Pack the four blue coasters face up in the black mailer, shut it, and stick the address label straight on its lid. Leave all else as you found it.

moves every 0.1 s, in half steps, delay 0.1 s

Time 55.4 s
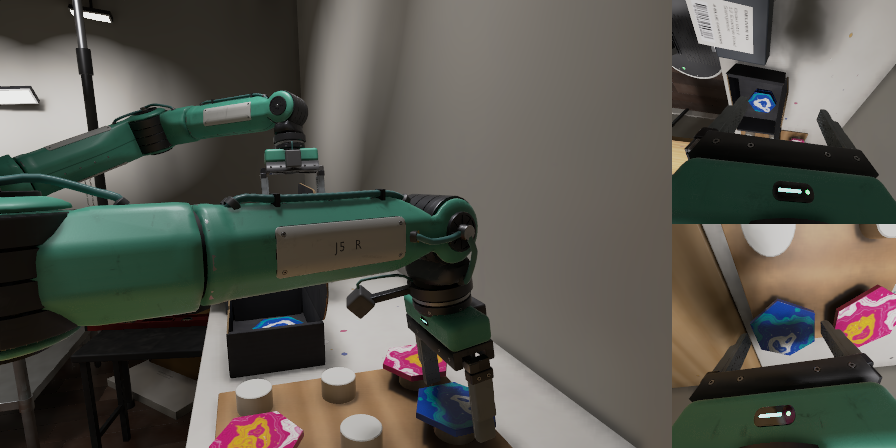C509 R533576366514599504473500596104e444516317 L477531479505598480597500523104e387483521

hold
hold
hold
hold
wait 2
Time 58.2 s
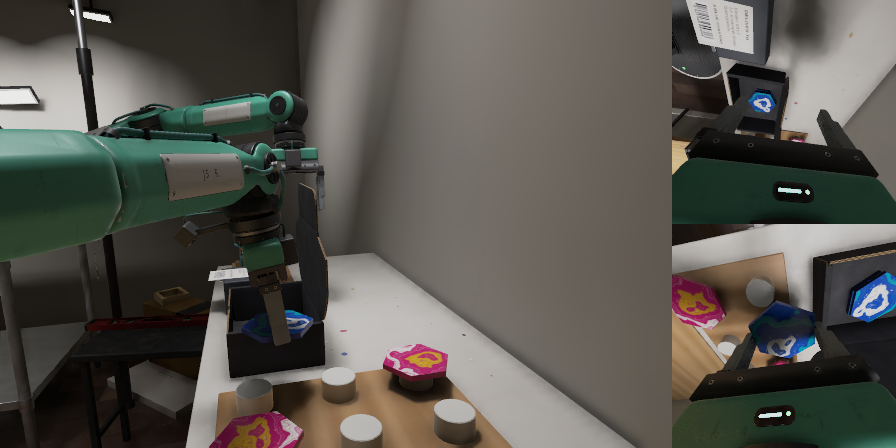C509 R478560395514599503476501597085e439503305 L477531479505598480597500523104e387483521

R481498606e523502598
R480498604500502500500e515496599
R482498603
R484498595
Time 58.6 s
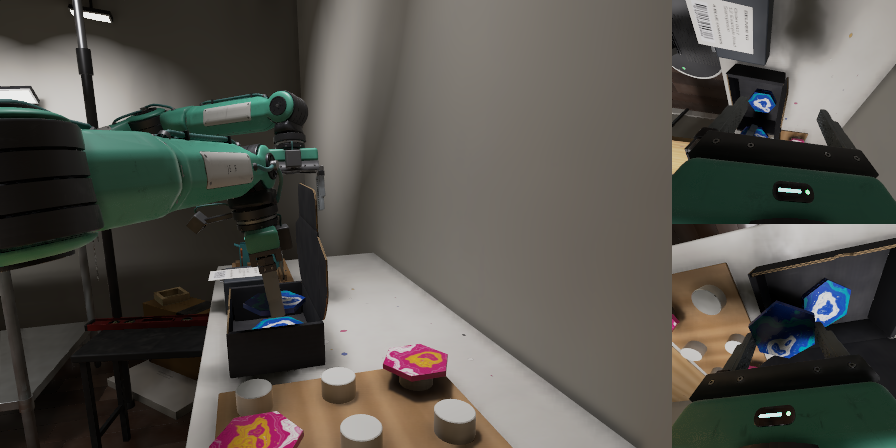C509 R474560415514599503477500597085e444502326 L477531479505598480597500522104e387483521

R485500580
R488500552
R495498520
hold
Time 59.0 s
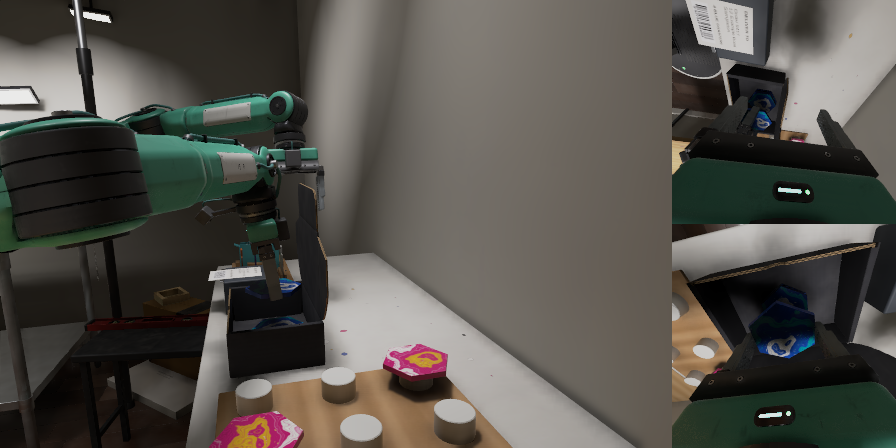C509 R471561436514599502477501597085e444503343 L477531479505598480597500523104e387483521

hold
hold
hold
hold
hold
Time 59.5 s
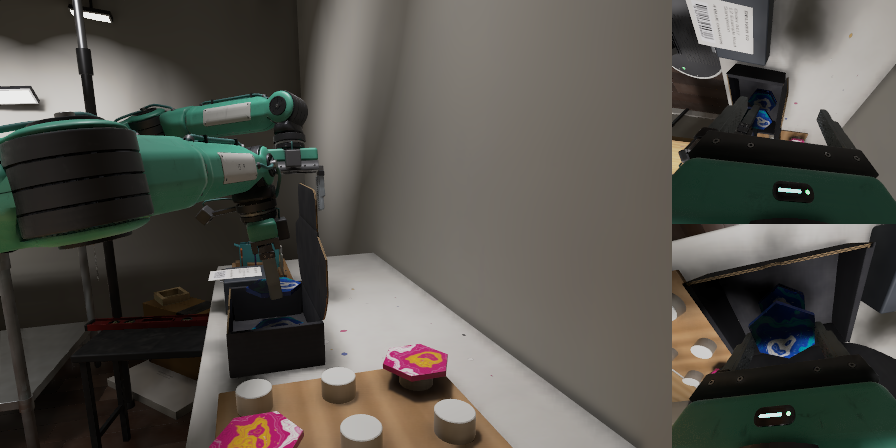C509 R471561436514599503477500597085e444503343 L477531479505598480597500523104e387483521

hold
R501522498
R503546499e503524504
R503560499501502498500e504528506
R503560499e504534506
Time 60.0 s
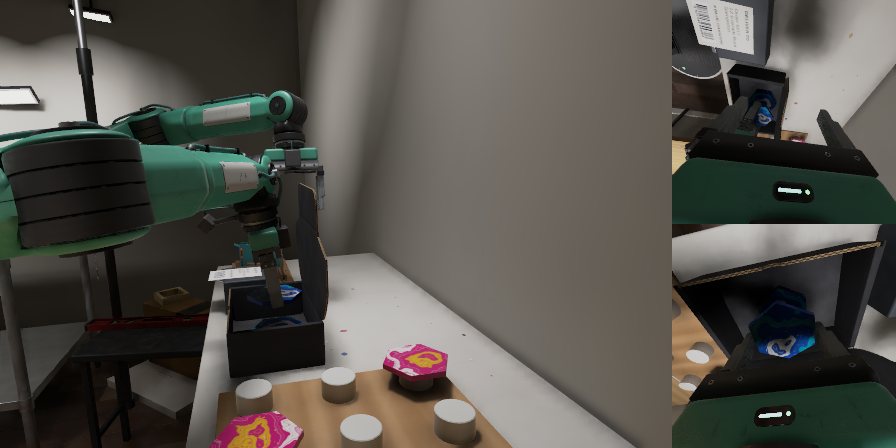C509 R471566436514599503477500597085e445506343 L477531479505598480597500523104e387483521

R500552500e503532508
R498536499e502526505
R496518498e501516503
Re500502504
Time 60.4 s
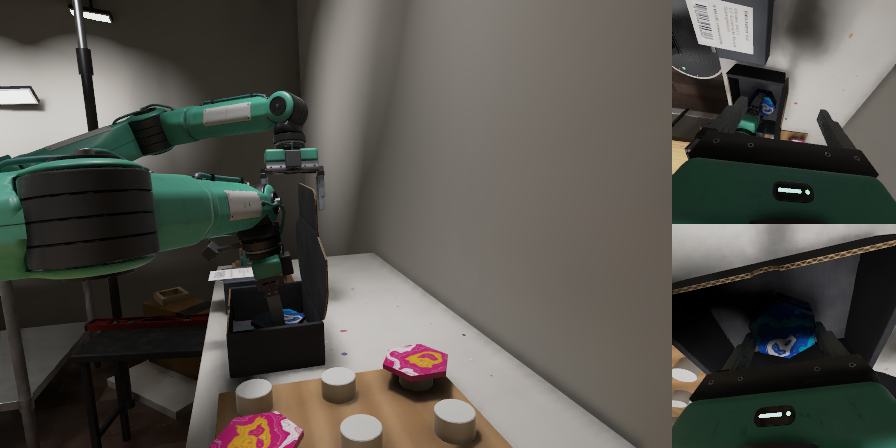C509 R472577437514599503478500598085e445511344 L477531479505598480597500522104e387483521

R499498497
hold
R499498497502500501500
hold
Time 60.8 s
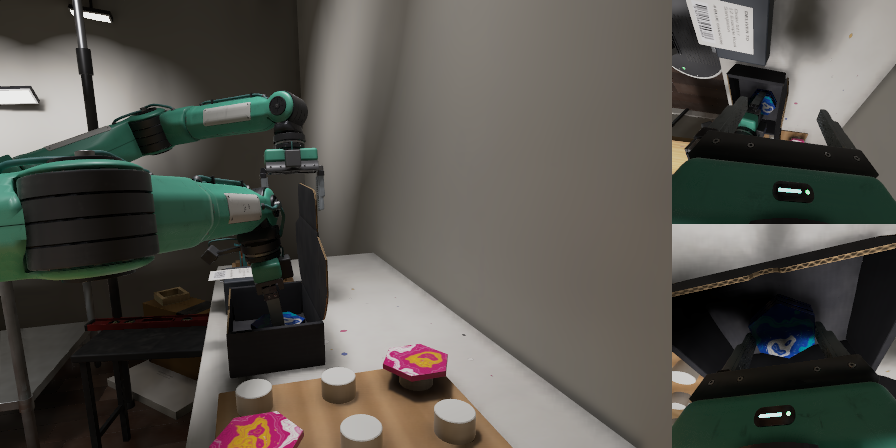C509 R472578437514599503478500598085e445511344 L477531479505598480597500523104e387483521

R498496499500500500519
hold
R498498499
hold
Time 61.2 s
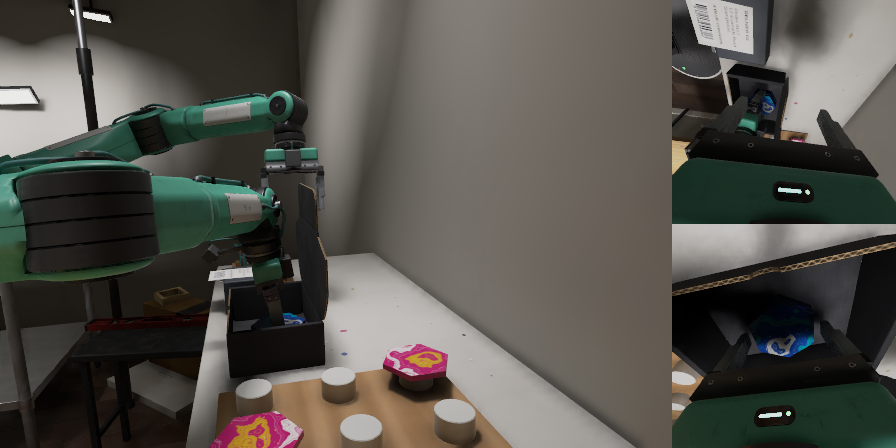C509 R472578437514599503478500598104e445511344 L477531479505598480597500523104e387483521

R499482497
R499450497
R499422493500496500500
R499404484500488500500
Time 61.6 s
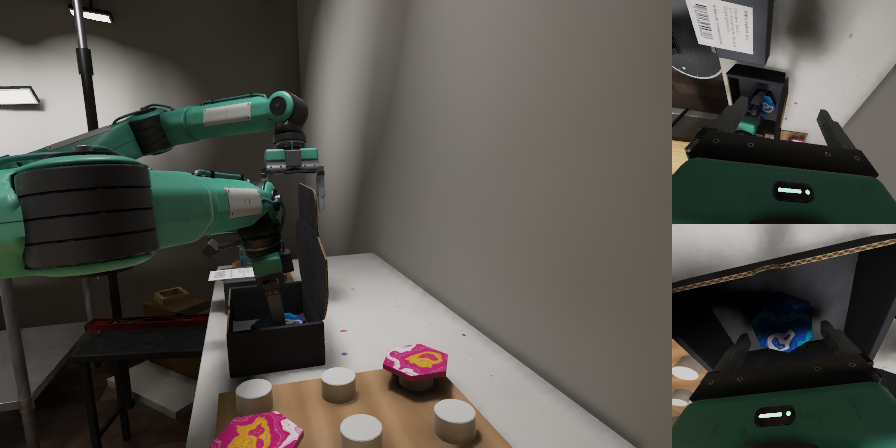C509 R472575437514599503478500598104e445509344 L477531479505598480597500523104e387483521

R504404464501478498500e495456462
R509414442501464498500e494460441
R511424428503452499500
R512430421503448499500
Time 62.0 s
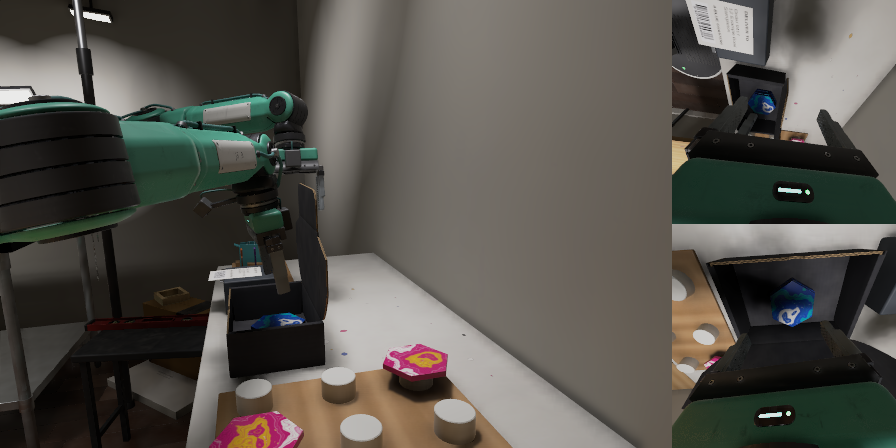C509 R473554429514599506462500592104e444500335 L477531479505598480597500523104e387483521

R512434421501448498500
R511436423502446496500
R513440428502446496500
R518448437501448498500e486490455
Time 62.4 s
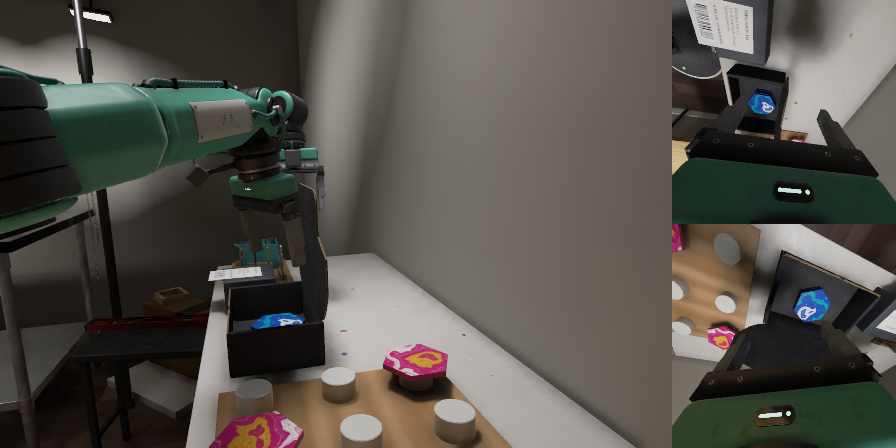C509 R476539412511598513428499570104e441497317 L477531479505598480597500523104e387483521

R526460453501448498500
R530470466501448498500
R536480478501448498500
R539486484502446496500
